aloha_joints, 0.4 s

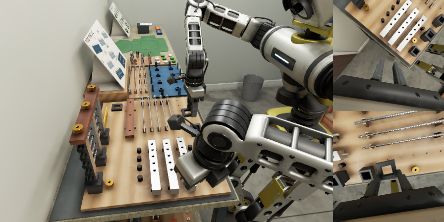R joints 111 32 -120 120 -83 65 78, 353 -108 931, 0 -1 -100, 7 -100 1, 45. L joints 98 69 -91 104 -76 81 -28, 442 288 1020, 10 -28 -95, -89 -45 4, 24. Torso joints 421. Base. Camera 538 584 1419, -10 -82 -57, -99 12 -1
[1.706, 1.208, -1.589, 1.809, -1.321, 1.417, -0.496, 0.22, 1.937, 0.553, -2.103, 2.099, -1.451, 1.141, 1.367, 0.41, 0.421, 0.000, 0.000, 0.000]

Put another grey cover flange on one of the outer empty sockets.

[1.706, 1.208, -1.589, 1.810, -1.321, 1.416, -0.496, 0.22, 1.903, 0.333, -2.020, 2.036, -1.418, 1.136, 1.588, 0.32, 0.421, 0.000, 0.000, 0.000]
